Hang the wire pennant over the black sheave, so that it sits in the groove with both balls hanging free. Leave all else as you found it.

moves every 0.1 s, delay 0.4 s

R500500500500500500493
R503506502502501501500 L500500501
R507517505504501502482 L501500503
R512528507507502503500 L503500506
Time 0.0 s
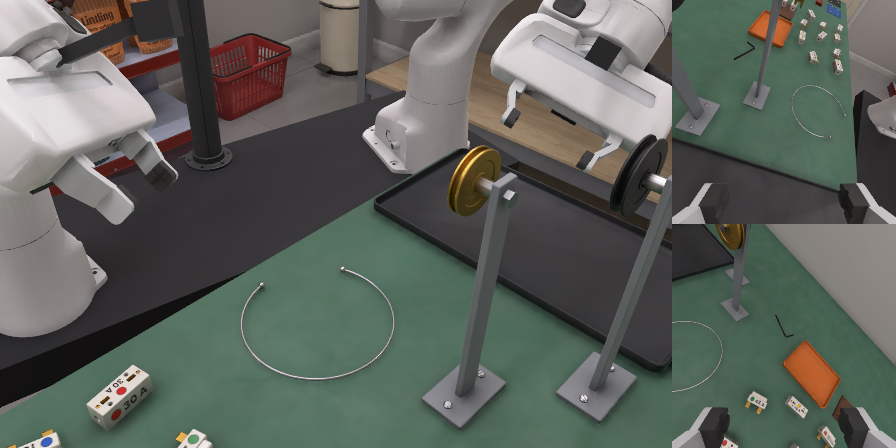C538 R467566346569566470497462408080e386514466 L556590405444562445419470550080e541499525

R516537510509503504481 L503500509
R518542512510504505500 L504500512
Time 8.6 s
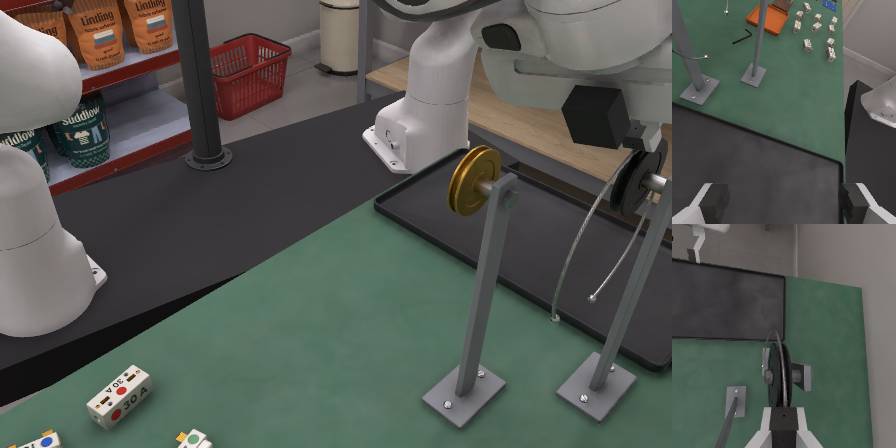C538 R559564362549585519568476431000e421511388 L562590422444562445419470550080e535502539

hold
hold
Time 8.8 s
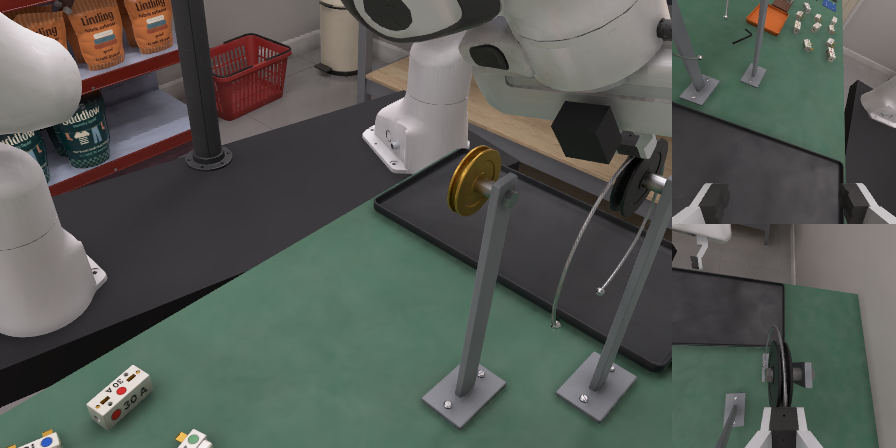C538 R558565361554581524567476430000e419511387 L562590422444562445419470550080e535502539

R500500500
R500500500500500500524
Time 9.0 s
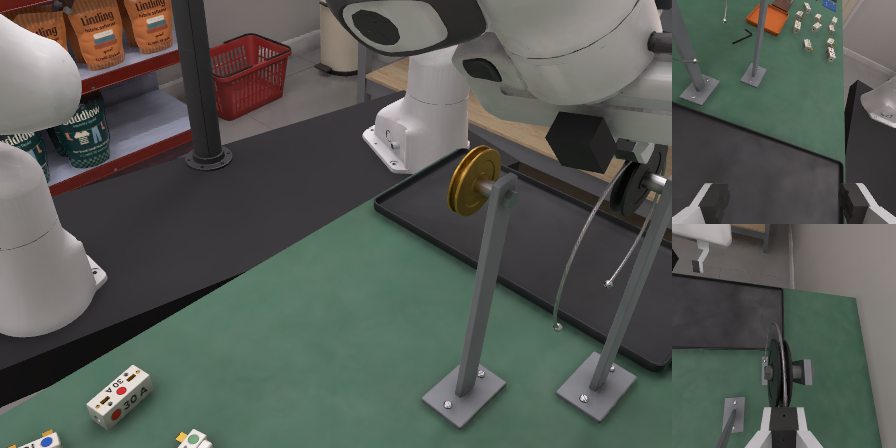C538 R557565361556579525566476429000e418511386 L562590422444562445419470550080e535502539

hold
R500500500
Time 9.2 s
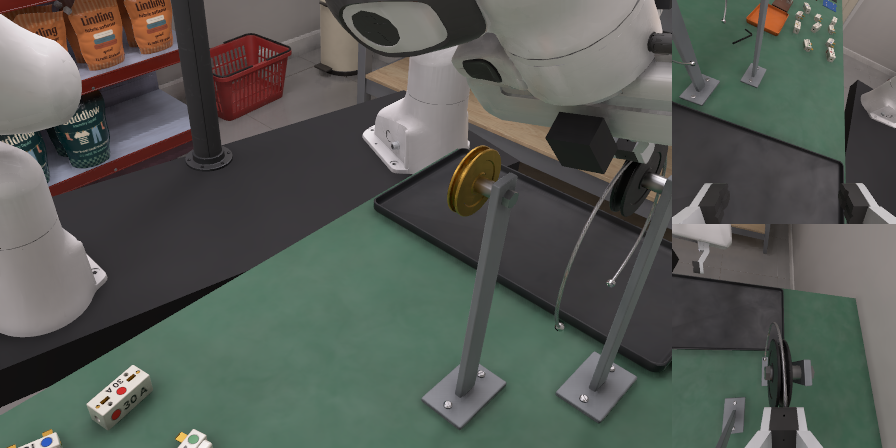C538 R557565361556579525566476429000e418511385 L562590422444562445419470550080e535502539

hold
hold
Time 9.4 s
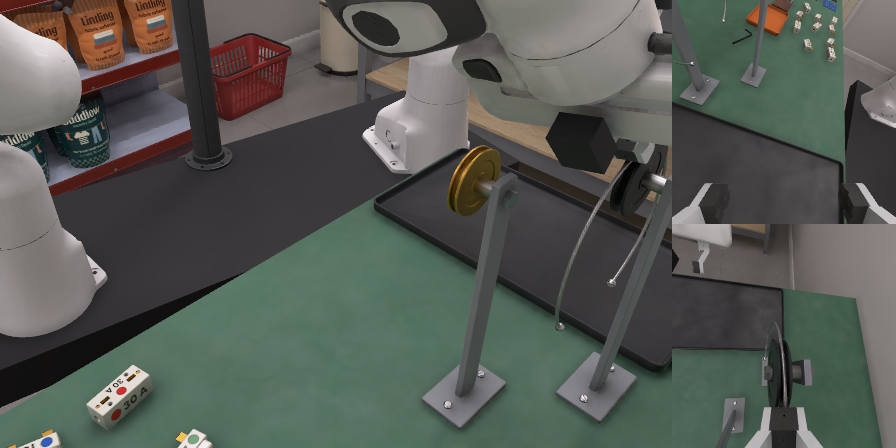C538 R557565361556579525566476429000e418511385 L562590422444562445419470550080e535502539

hold
R499498500
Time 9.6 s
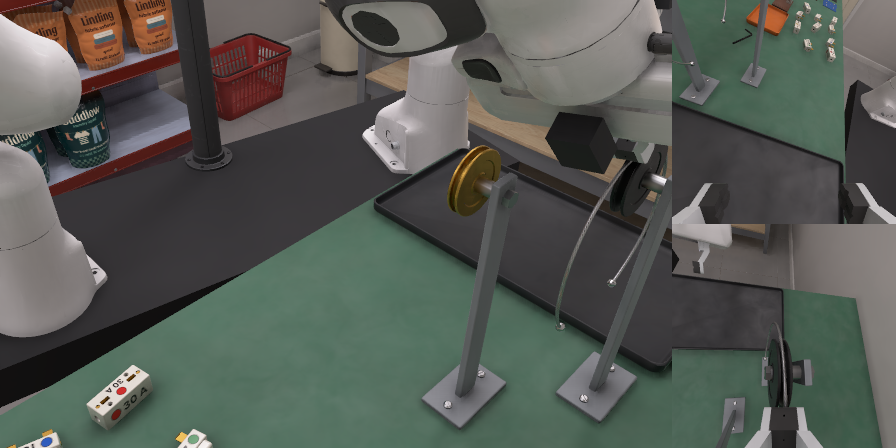C538 R557565361556579525566476429000e418511385 L562590422444562445419470550080e535502539

R494491497
R486482495500500500509
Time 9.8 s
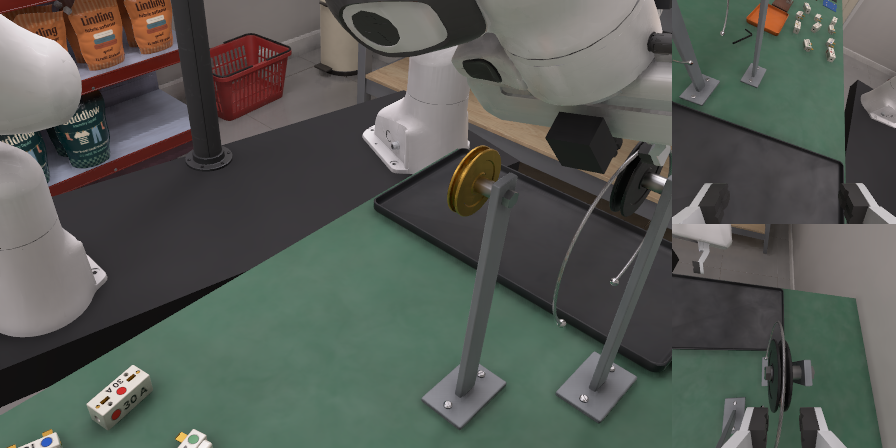C538 R557565361556579525566476429024e418511385 L562590422444562445419470550080e535502539

R474474496e481486521
R466472499500499500524e480481538
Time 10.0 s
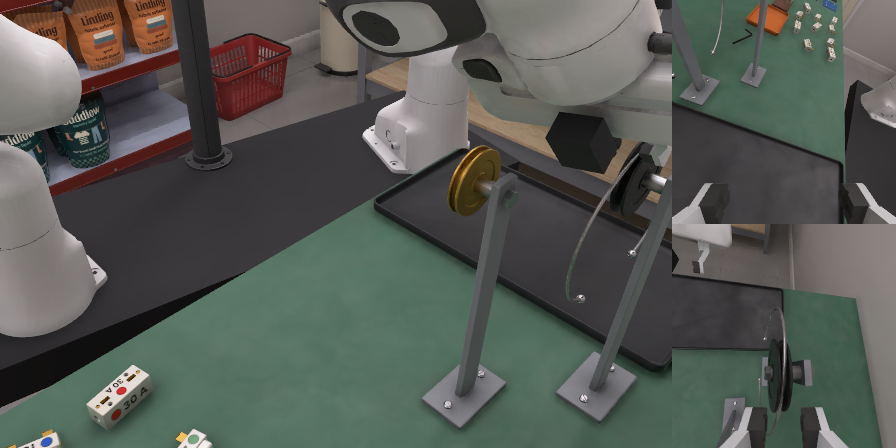C538 R557565361556579525566476429024e418511385 L562590422444562445419470550080e535502539

R465479503500499501500e494481564
R469489507e512488582
